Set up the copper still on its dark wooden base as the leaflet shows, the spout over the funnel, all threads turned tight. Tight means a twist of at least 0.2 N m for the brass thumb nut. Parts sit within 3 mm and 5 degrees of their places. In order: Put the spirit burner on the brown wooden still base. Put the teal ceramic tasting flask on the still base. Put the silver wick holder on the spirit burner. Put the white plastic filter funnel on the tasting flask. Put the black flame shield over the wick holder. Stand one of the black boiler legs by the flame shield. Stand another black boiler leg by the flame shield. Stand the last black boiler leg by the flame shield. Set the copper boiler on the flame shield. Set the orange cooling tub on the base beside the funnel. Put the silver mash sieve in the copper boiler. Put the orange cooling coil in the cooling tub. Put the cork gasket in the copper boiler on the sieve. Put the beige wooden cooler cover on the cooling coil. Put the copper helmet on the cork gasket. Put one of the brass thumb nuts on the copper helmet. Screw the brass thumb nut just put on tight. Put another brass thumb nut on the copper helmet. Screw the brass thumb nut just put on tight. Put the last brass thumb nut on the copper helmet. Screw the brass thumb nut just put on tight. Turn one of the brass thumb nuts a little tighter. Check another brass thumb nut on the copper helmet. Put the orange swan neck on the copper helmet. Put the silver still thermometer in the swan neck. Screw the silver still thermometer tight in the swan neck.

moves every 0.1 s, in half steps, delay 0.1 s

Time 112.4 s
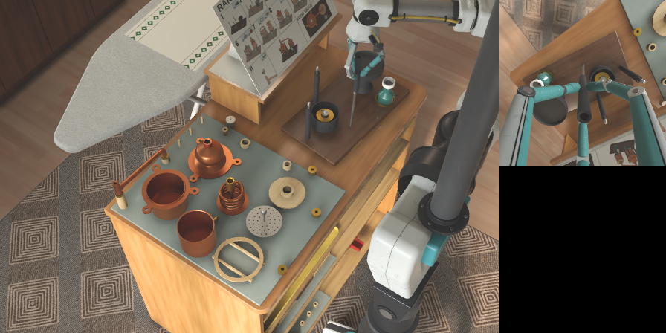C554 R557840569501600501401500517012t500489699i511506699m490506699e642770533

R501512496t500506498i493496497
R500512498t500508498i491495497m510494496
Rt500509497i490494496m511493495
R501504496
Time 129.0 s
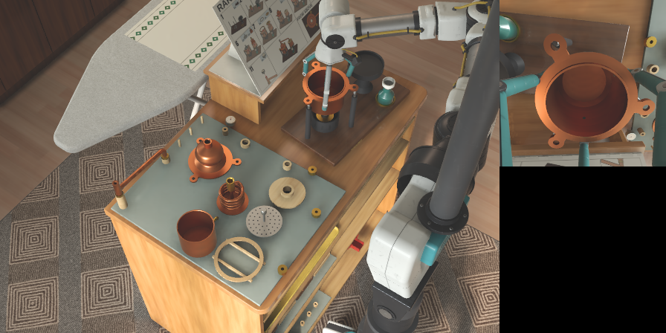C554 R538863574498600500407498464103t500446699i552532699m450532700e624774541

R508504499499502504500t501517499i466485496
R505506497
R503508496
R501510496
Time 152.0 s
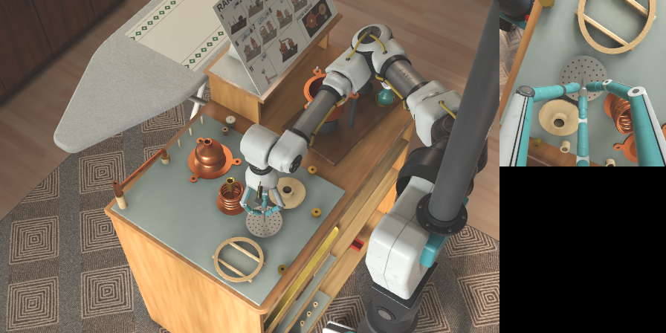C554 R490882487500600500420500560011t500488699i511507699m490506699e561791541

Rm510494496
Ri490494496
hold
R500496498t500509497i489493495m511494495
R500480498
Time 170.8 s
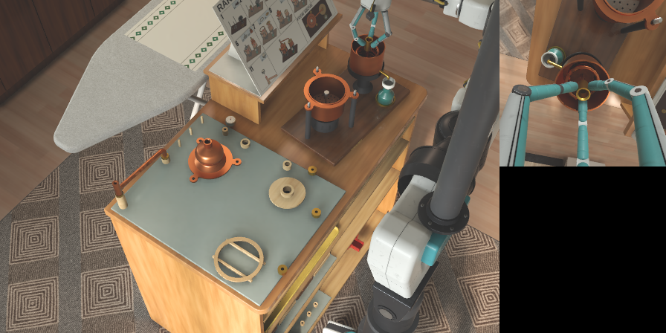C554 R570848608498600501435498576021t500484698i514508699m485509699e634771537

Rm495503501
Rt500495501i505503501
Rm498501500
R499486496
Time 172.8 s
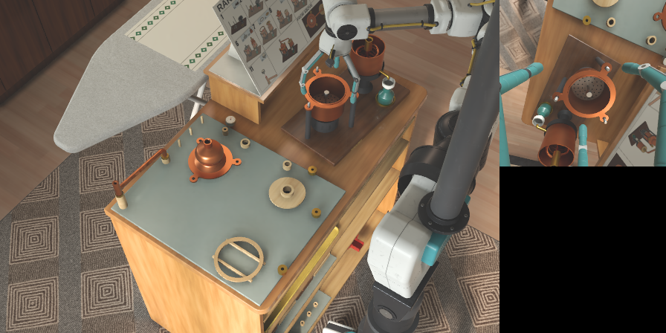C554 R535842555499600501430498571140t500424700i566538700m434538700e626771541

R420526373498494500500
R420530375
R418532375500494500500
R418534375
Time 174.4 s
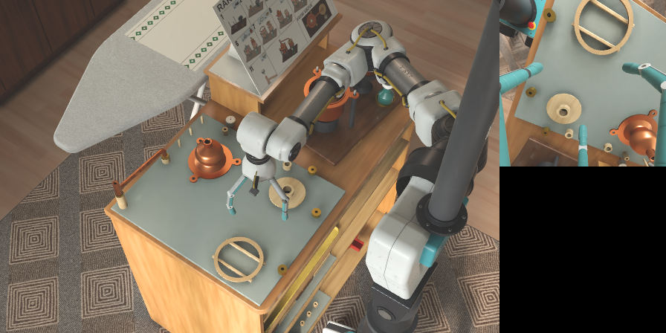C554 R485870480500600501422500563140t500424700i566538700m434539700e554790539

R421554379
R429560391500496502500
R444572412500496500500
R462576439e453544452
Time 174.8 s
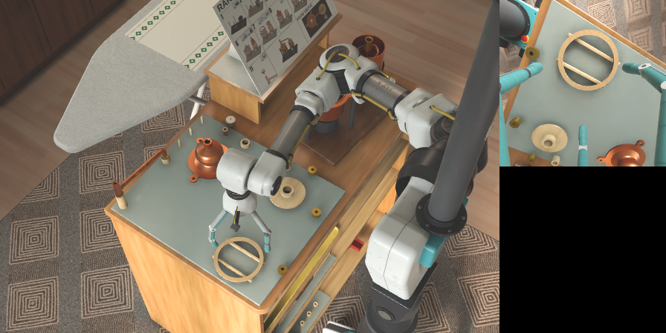C554 R474879463500600500421500561140t500424700i566538700m434539700e537798528

R479570466
R492552485
hold
R501512496
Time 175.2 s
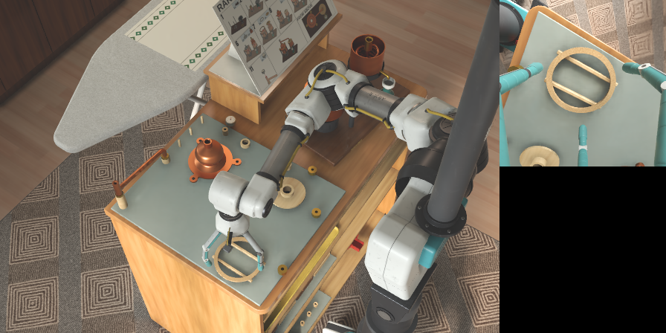C554 R471889459500600500420500560140t500424700i566538700m434539700e534803524

hold
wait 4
R500500498
hold
hold
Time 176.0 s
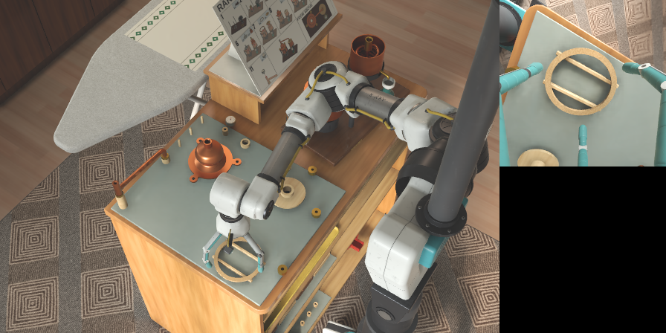C554 R471890459500600500420500560140t500424700i566538700m434539700e535803524

R504512499500498500500
R507526497
R507536497
R505536497
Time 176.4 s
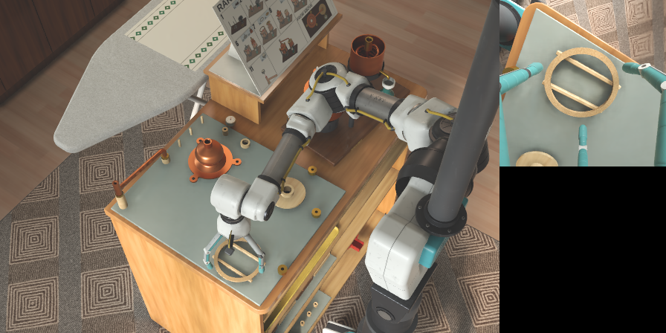C554 R472893459500600500420500560140t500424700i566538700m434538700e535805523

R502524498
hold
hold
Rt500503500i498499500m502499500
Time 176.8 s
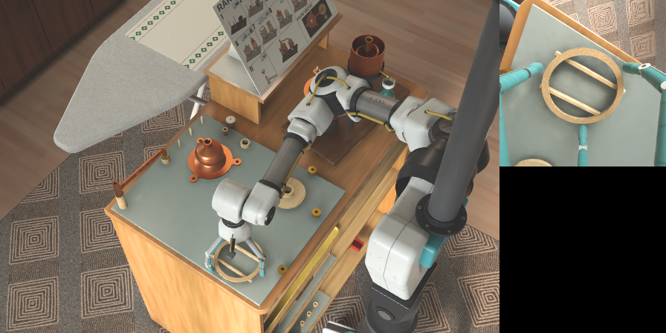C554 R472896459500600500420500560140t500424700i566538700m434539700e536807523

Rt500508500i493496500m506496500
Rt500512500i490494500m510494500
Rt500501500i498499500m501499500
Rt500505501i492495501m508495501
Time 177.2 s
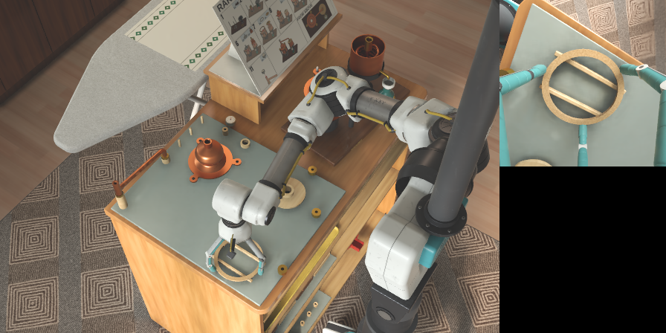C554 R472896460500600500420500560130t500429699i562536699m437536699e536807523

Rt500511501i484491501m516491501
Rt500516501i480489501m520489501
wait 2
R501480496t500513500
R502458500
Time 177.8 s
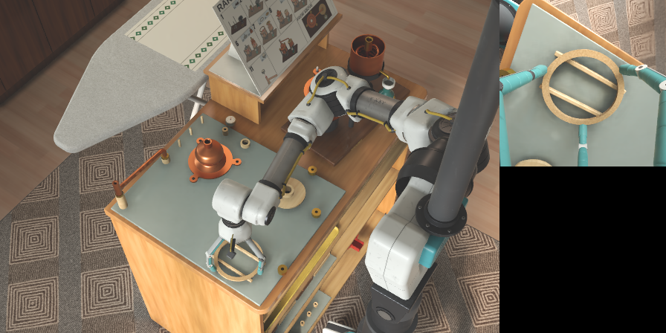C554 R472896459500600500420500560127t500432700i560535700m439536700e536807523

R510430516e513458529
R524412537e531444546
R539408567
R554416590
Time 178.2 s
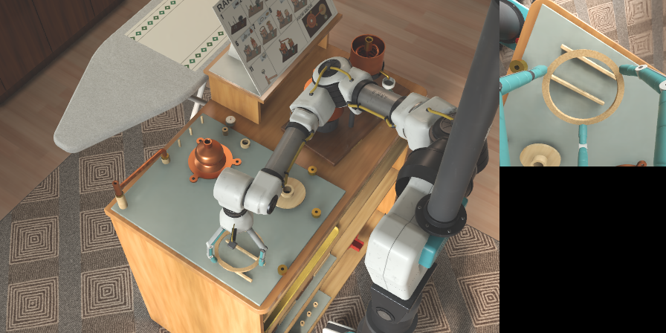C554 R474884464499600500420499560127t500432699i560535700m439536700e539799528

R563424606
R568428613
R570430613
R570430615e621440555
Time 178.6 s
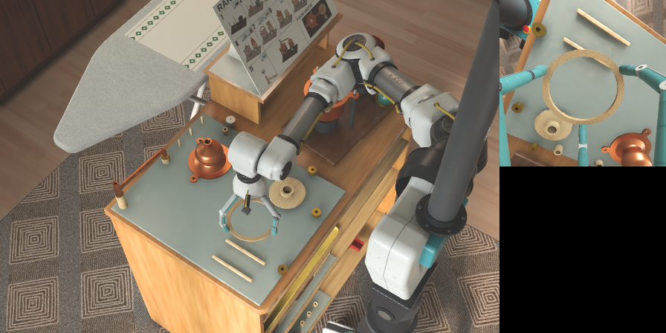C554 R484873482499600500420499560127t500432699i560535700m439536700e556791539

R570434615e626442547
R570434617e626444537
R570438617t500513501i480490501m520489501e629450530
R571442619e628454521
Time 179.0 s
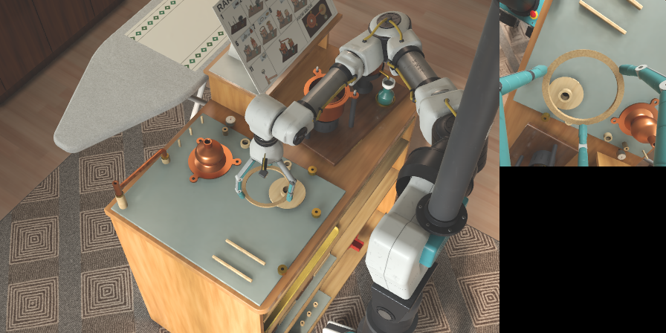C554 R495863501499600500420499560127t500432699i560535700m439536700e575783546

R571446619
R573450622
R573454622
R575460624
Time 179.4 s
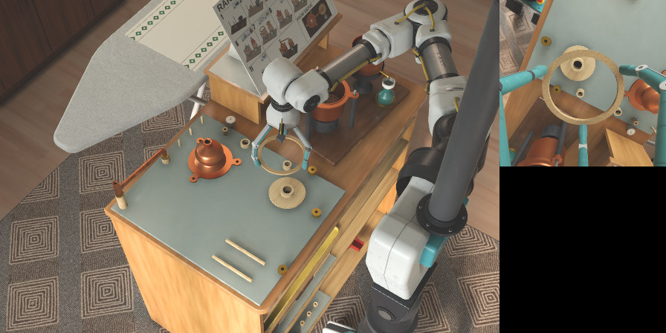C554 R506855520499600500420500560127t500432699i560535700m439536700e594777548

R574464626
R576470626e600480484
R576474626e590478483
R576476626
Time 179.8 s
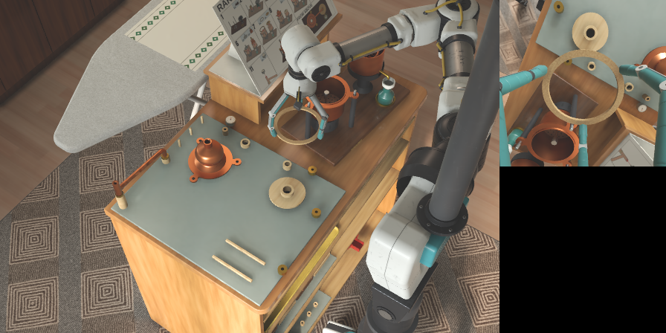C554 R518850540499600500420500560127t500432699i560535700m439536700e610774546

R578480629
R576480628
R578482629
R575488622
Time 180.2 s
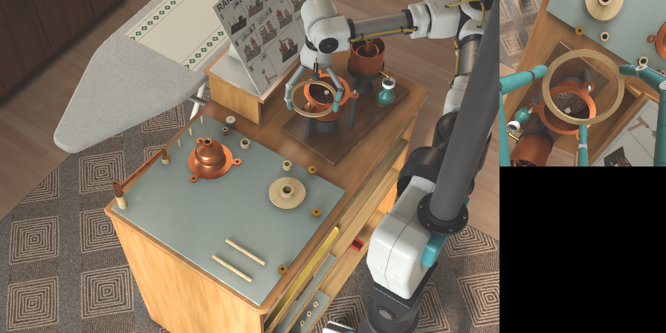C554 R529848561500600500420500560127t500432699i560535700m439536700e620772543

R559516595i480491501
R538546563
R519560532
R508556512
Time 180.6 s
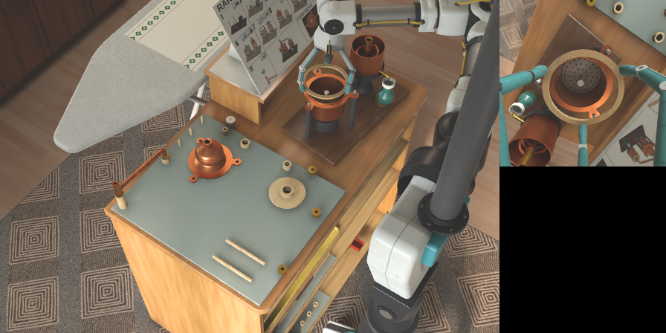C554 R537853574500600499420500560127t500432699i560536700m439536700e623773542

R502536502
hold
Rm520490501
hold
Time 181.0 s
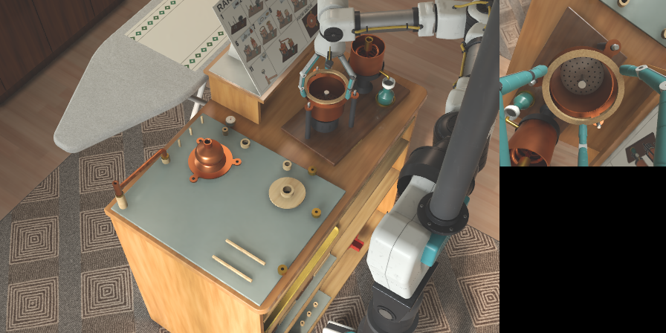C554 R537858575500600500420500560127t500432699i560536700m439536700e623774542

hold
R503498496
R503500492
R504502488500500502500
R504504487
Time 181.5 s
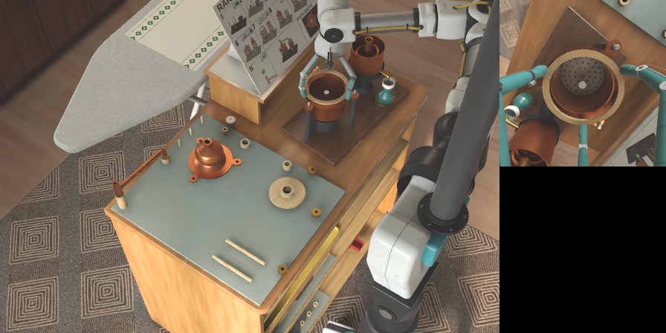C554 R538858574500600500420500560127t500432699i560536700m439536700e624774542

R504506490
R501508492
R501510496
R499508496
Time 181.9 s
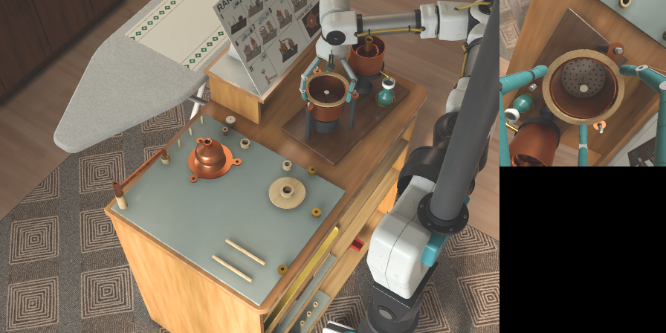C554 R538860573499600500420499560127t500432699i560536700m439536700e624774541

hold
hold
R501500496
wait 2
Rt500506501i490495501m510495501
Rt500499500i500500501m500500501
Ri501500500m499500500
Rt500499500i501501500m499501500
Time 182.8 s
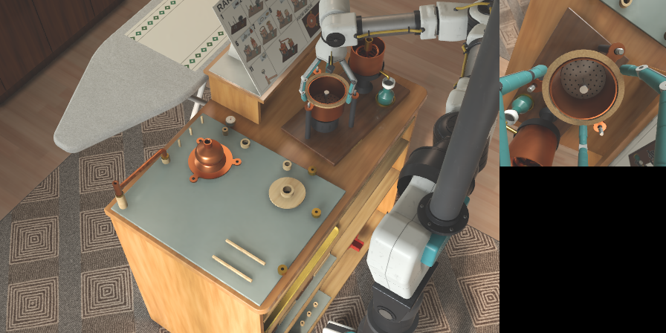C554 R538861573499600500420499560130t500431699i561536700m437537700e624775541

Rt500498500i501501500m499501500
Rt500497500i502501500m498501500
Rt500493500i504502500m496502500
Rm497501500
Rt500497500i502501500m499500500
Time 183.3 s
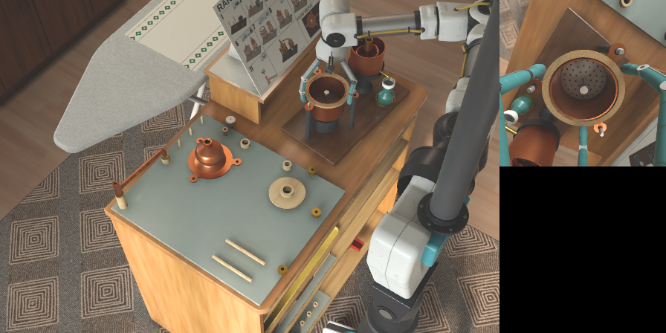C554 R538861573499600500420499560139t500425699i565538700m434539700e624775541

Ri501500500m501499500
R500484498
R500464498
R496442489t500506500i496497500m504498500
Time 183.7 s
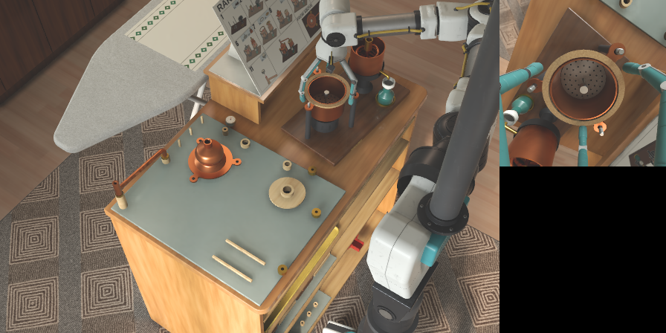C554 R538859573499600500420499560140t500424699i566538700m434538700e624774541

R488428474t500511500i491494500m509495500
R478432450500498500500t500512500i490494500m510494500e495484503
R464450425t500512500i490494500m510494500e489488504
R455472405500496498500t500512500i490494500m510494500e478492509
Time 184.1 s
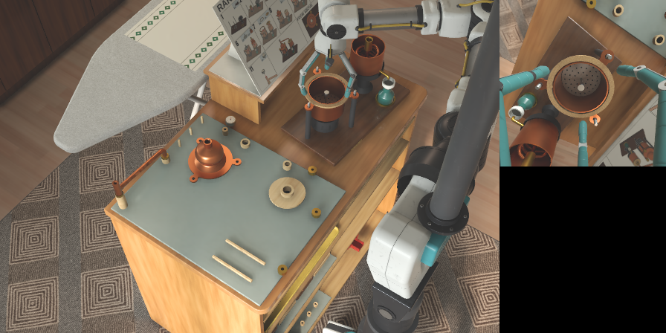C554 R535849568499600500419499559114t500438699i555532700m445532700e624772542

R448486396t500512500i490494500m510494500
R447494394500496498500t500512500i490494500m510494500
R449502394t500512500i490494500m510494500
R449512392500496500500t500512500i490494500m510494500
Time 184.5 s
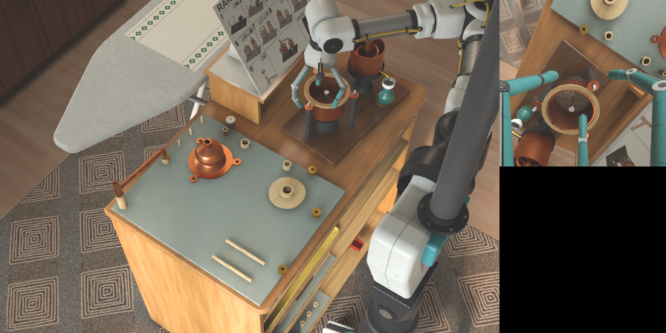C554 R527848552500600501418500558084t500454699i543524700m457525700e619772543

R449522394t500512500i490494500m510494500
R449532394498496502500t500511500i489494500m510494500
R450542396498496500500t500505500i491495500m509495500e445514513
R452550401t500503500i495498500m505497500
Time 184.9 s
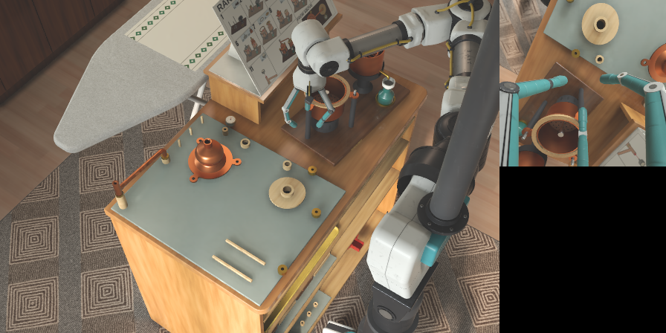C554 R519853536500600500417500556055t500467700i530517700m470518700e610775546

R453558403500496500500t500502499i498499499
R453562405t500508499i493496498m507496498
R455566405500496502500t500501500i499499500m501499500
R460572412t500498501
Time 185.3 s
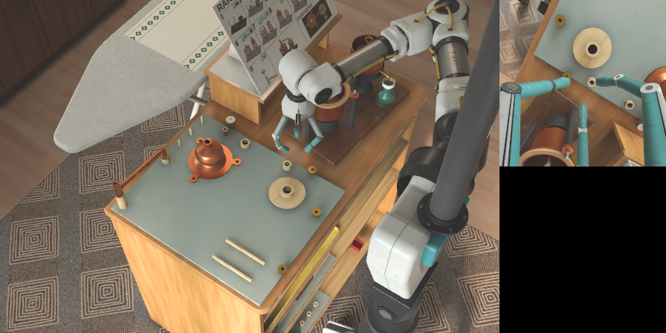C554 R512862521500600500416500555043t500473699i524514698m475514699e599779547

R464582425i503502501
R475592443500498500500
R484600465
R493592481e485540493
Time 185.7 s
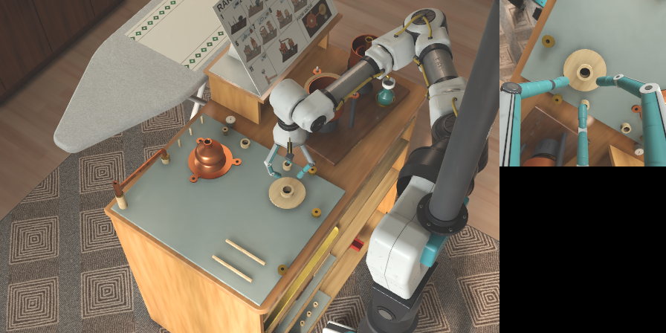C554 R507876512500600500416500554050t500469700i527516699m473515700e590787547

R498578489
R501552496
R501530496
hold
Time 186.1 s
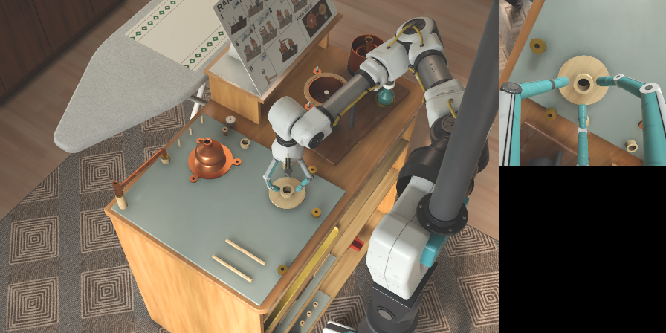C554 R507887511500600500416500554050t500469700i527516699m473515700e588791546

hold
hold
hold
R498512498
R498528498
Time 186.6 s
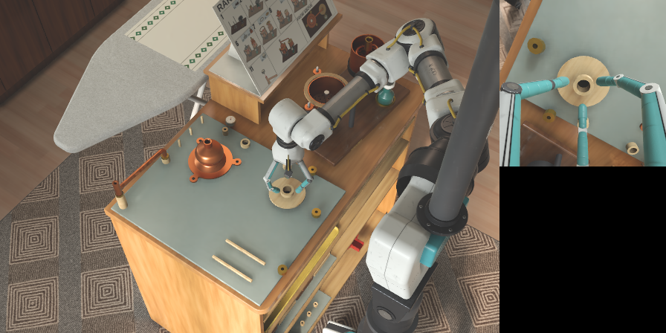C554 R507888511500600500416500554050t500469700i527516699m473515700e588792546

R498538498
R500538498
R500526500
hold
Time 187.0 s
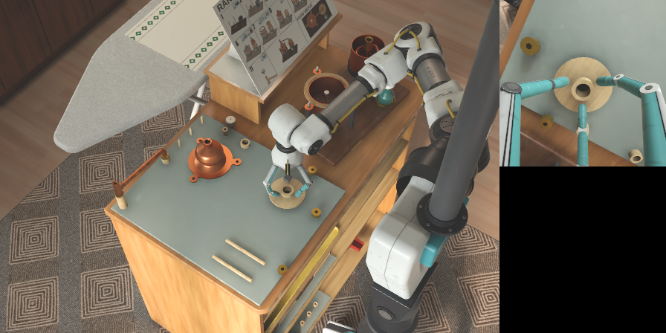C554 R507894511500600500415500553050t500469700i527516699m473515700e587795545

R500504498
Rt500503500i498499500m503499500
Rt500509500i493496500m508496500
Rt500513500i490494500m511494500
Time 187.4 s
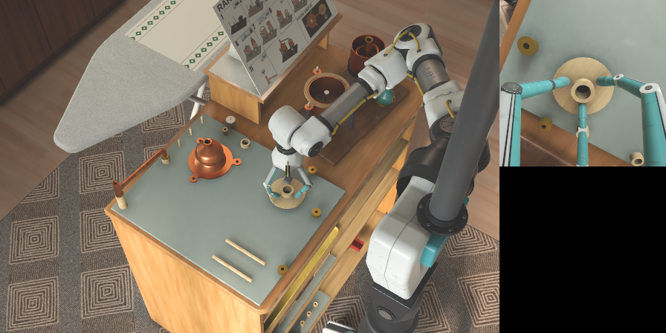C554 R507894511500600500416500553044t500472700i525514699m475514700e587795545

Rt500511500i490494500m510494500
Rt500506498i493496498m507496498
Rt500511495i486492494m514492494
Rt500516493i480488491m520488491
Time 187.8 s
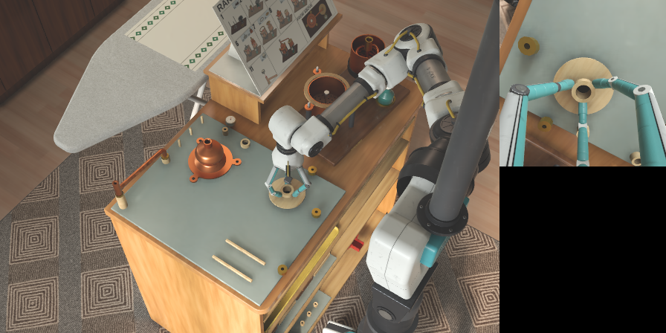C554 R507894511500600500415500553032t500478699i520511699m481511699e587795545

hold
Rt500515496m519490493
Rt500514496
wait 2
R500480498
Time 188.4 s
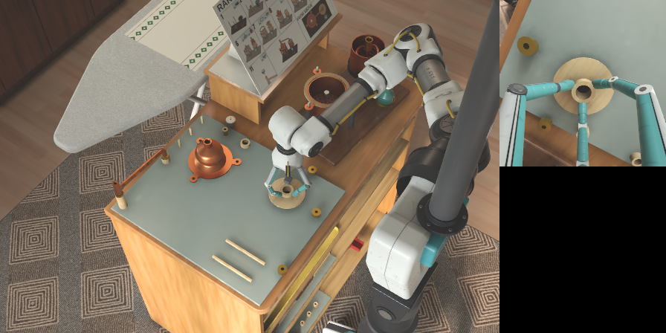C554 R507894511500600500416500553030t500479698i519511699m481510699e587795545

R502458498
R511428508
R527406521e549448510
R550400541e578438509
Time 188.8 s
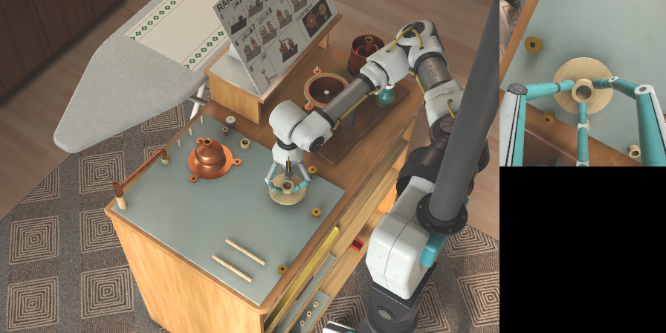C554 R508886512500600500416500554030t500479698i519511699m481510699e590791546

R569404558e603436503
R583410571e618440495
R589414576e622440488
R590414578
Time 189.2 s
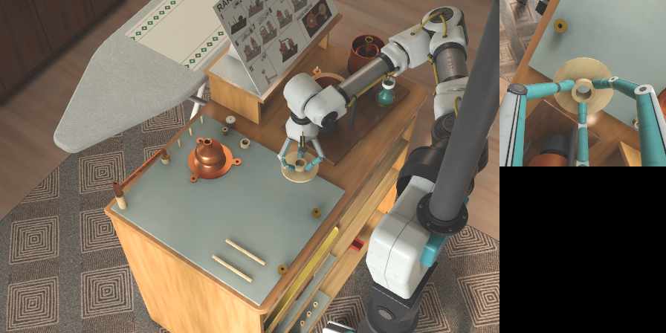C554 R519872523499600500416499554030t500479698i519511699m481510699e606781546

R591416576
R590416578
R588418580
R587418586
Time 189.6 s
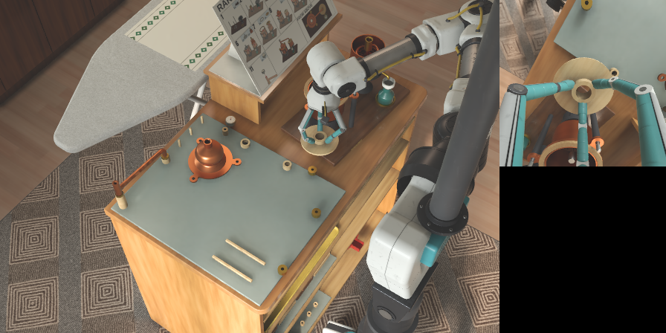C554 R533859536499600500415499553030t500479698i519511699m481510699e624774541

R584422589
R581426595
R579430600
R573432608
